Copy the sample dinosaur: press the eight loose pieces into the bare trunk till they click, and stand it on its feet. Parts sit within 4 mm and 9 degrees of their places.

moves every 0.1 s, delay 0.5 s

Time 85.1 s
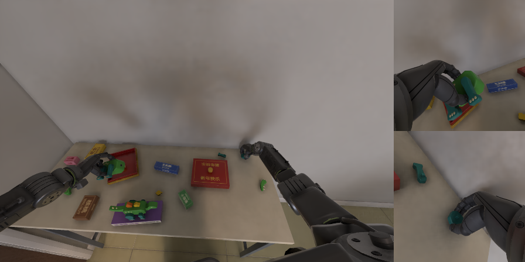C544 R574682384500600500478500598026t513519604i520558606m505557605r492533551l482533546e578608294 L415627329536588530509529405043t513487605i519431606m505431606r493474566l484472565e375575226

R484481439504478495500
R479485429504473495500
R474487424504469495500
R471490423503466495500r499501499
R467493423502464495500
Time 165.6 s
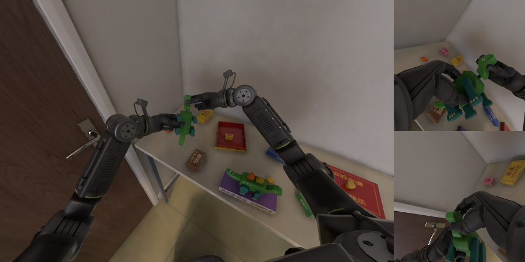C544 R493575366404508474481548586019t513522604i519554605m505553605r492535547l482535543e581596304 L487588353596525511521460411043t513488605i519433605m505433605r493475563l484472566e420609270

R499501496502500500500t503531487i498484494m499486493
R499503494504501500500t504534484i498482493m499484492
R499505493506501500500
R499507492507502500500
R498508491508502501500t502533485i496481493
R498508491508502501500
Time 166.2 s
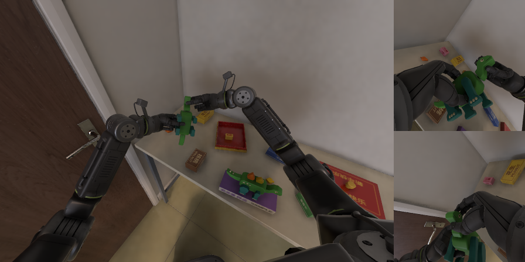C544 R493576366404508474481548586019t513522604i520554605m505553605r492535547l482535543e581596303 L487588353596525511521460411043t512488605i519433605m505432605r493475563l484472566e420609270

R497509491508502501500t499531486i495479492m500488494
R497509492506501500500t497531486i495477491
R497508492505501500500
hold
R497506495t494529486i498476490
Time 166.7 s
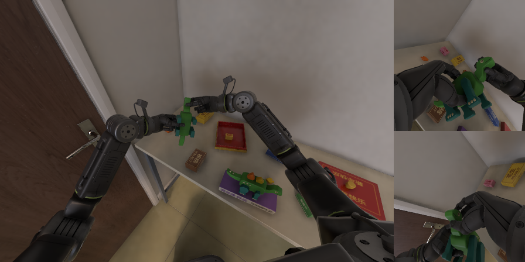C544 R493578364403510477483541589016t517524604i522555605m504550604r492536547l482535543e582598301 L486589353596526511521460411043t510488605i519433605m505432605r493475563l484472566e420609269

hold
R497505496t492529486 Lr499499504
Lr499498506
Rt490528486 Lr499497508
R497503497499499498500 Lr499496509
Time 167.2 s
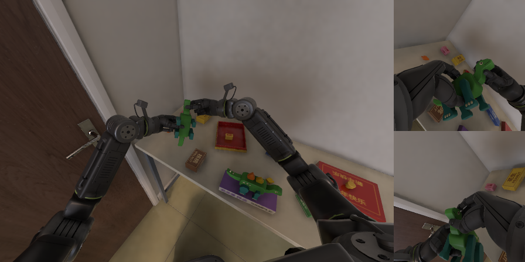C544 R493579363403510480484534593014t519526604i518557606m503549604r492536547l482535543e583601298 L486589353596526511521459411043t506488604i518433605m504432605r493475563l484472566e420609269

R498501500496499498500t489528486 Lr499496509
R498497503493498498500
R499493507489497498500t488529485
R500491509488497498500
R501490509489497498500
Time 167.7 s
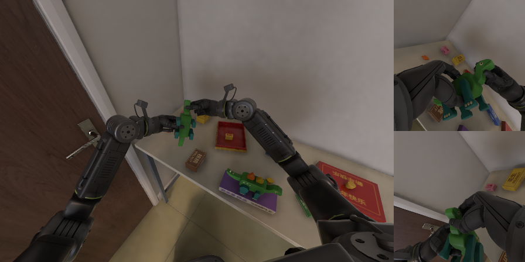C544 R493579362403510480484533593013t519527603i515557606m503548604r492536547l482535543e584601297 L486590353596526511521459411043t505488604i518433605m504431606r492475564l483472567e420609269

R501492507492498498500
hold
hold
hold
hold
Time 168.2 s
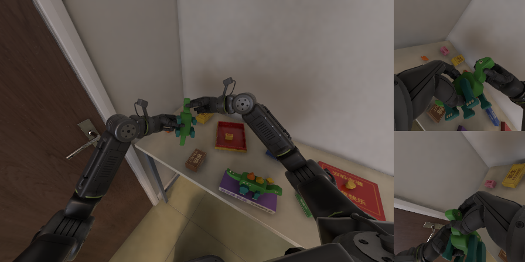C544 R492578364403509477482540590014t516525604i515555605m503549604r492536547l482535543e582598301 L487589353596526511521459411043t508488604i518432605m505431606r492474567l483472568e420609270

R500499498500500500500
hold
hold
hold
R500499500
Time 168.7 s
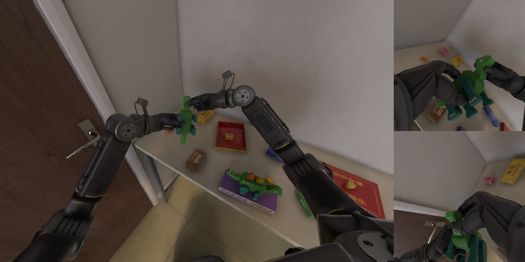C544 R492576366404509473481549585015t512524604i515554605m502549604r492536547l482535543e580596304 L487588354596525511521460411043t513487605i520432606m506431606r492473568l483472568e421609270

R500499499500500500500
hold
R500499498
hold
Rt497524490i503482493m502490495
Rt498508498i501494499m501497499
Rt500499500i499500500m500501500
Rt499499500i497502500m499502500
Rt498499500i498502500m499502500
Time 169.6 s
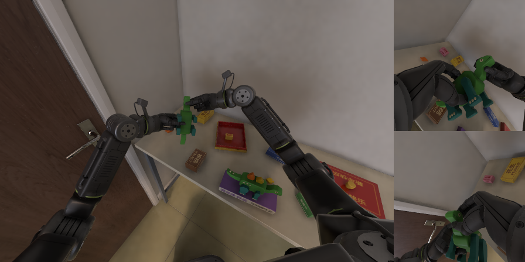C544 R492576365404509473481550584015t512525604i515554605m502550604r492536547l482535543e580596304 L487588354596525511521460411043t513488605i520432606m506431606r492473568l483472568e420609270

Rt499499500i499502500m499502500
Rt499495500i499505500m500507500r500499501l500500501
Rt500489500i502511500m501515500r500499504l501498502
Rt500486500i503515500m502519500r500499503l500498504
Rt501490500i504510500m503513500r500499506l500499503
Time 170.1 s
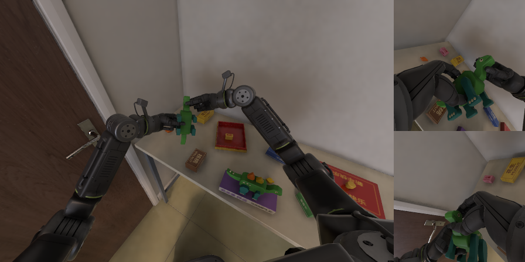C544 R492576365404509473481550584020t513522604i515556606m502552605r492536547l482535543e580596304 L487588353596525511521460411043t512488605i520432606m506432606r492473568l483472568e420609270

Rl500500502
Ri502500499l501500501
R500499499r500500502l500500501
R504498501501500500500i501500500m501500500l500500501
R510498504502501500500l500500501
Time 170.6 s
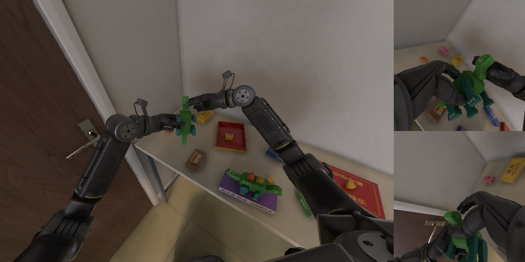C544 R492576365404509473481550585047t512510604i517570606m503569605r492535551l482533546e580596304 L487588353596525511521460411043t512488605i520432605m506432606r492473569l483472567e420609270

R518497506l500500501
R525497507l500500501
R529496508l500500502
R530495509501499500500 L500499498501501500500
R524492512504496500500 L499499498502503501500
R517489515508492499500 L499498498504505503500
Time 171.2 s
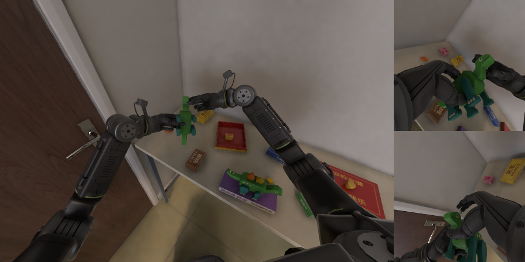C544 R493575366404509473481549585052t513507604i520572605m505572605r492534555l482533548e581596304 L487588353596525511521460411043t512488605i520432605m506432606r492473569l483472567e420609270

R506486518513487497500 L498498498507508504500
R498483521517482497500e476474527 L499497499510511506500
R493482521521479497500e474465530 L499498499512513507500
R492481520524477497500e474457530 L500497500513514508500
R493483516526477498500e474456527 L500497499514515508500
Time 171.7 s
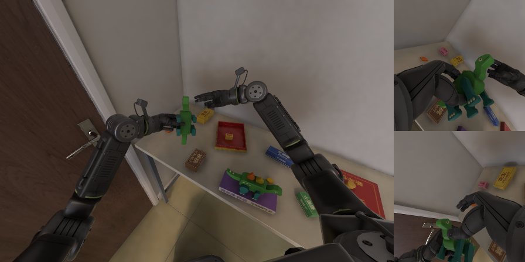C544 R504574370404509473481548586052t513507604i520572605m505572605r492534555l482533550e585594303 L486588353596526510520461410043t512488605i520432605m506432606r492473569l483472567e420609270

R494484512527478500500e474457524 L500497499514515508500
R494487507528478502500e474461519 L501497499514515508500
R495489503529479503500e475464516 L501497500513515508500
R496492498530480505500e479471511 L501497500513515508500
R498495492532481506500e490477506 L501497500513515508500
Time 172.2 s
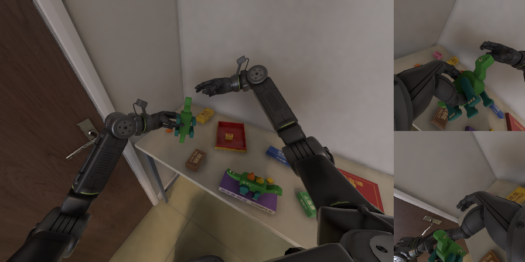C544 R505569378414521454461529587052t513507604i520572605m505572605r492534555l482533550e577583312 L487588353594533500509474404043t512488605i520432605m506432606r492473569l483472567e418606271

R499500483534482509500e503491501 L501497499514515508500
R501504474536483510500 L502498499514515509500
R504510465538485512500 L502497499515516509500
R506515457538487514500 L502497499515516509500
R507518453535490514500 L501497499514515508500
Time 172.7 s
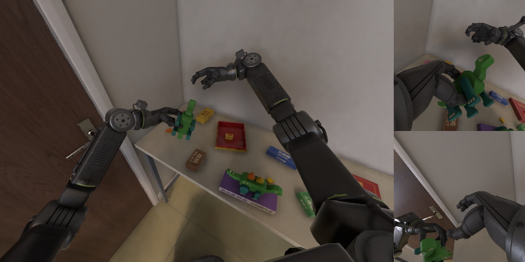C544 R503565381429540441435496576052t513507604i520572605m506572605r492534555l482533550e568568319 L487588353589544488491492401043t512488605i520432605m506432606r492473569l483472567e417603274

R507518454530493512500 L501497499512513507500
R506515462523496509500 L501497499509510506500
R504511471516498507500e520520482 L501498499506507504500
R502507482 L500498499504504503500
L499499499502502501500
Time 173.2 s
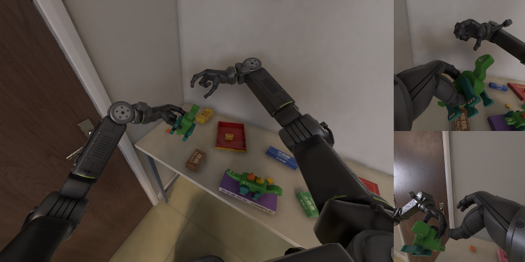C544 R504568372435558451424454546052t513507604i520572605m506572605r492534555l482533550e575573316 L487588353579558480469509405043t512488605i520432605m506432606r492473569l483472567e418599278

R500501495501499501500
hold
hold
hold
hold
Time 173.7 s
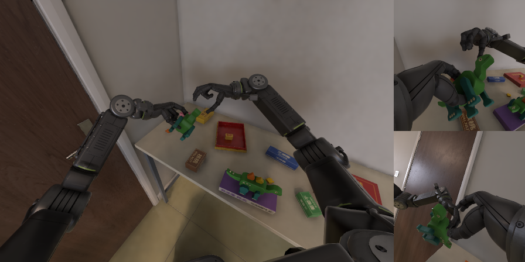C544 R506574359430563466429434525052t513507604i520572605m506572605r492534555l482533550e586584308 L488588353571566477456517412043t512488605i520432605m506432606r492473569l483472567e419596281

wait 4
L499498498
hold
hold
R497500497499501498500
R494501496498502496500
R490503494497502494500
R487505492496502493500
R484508491497502493500
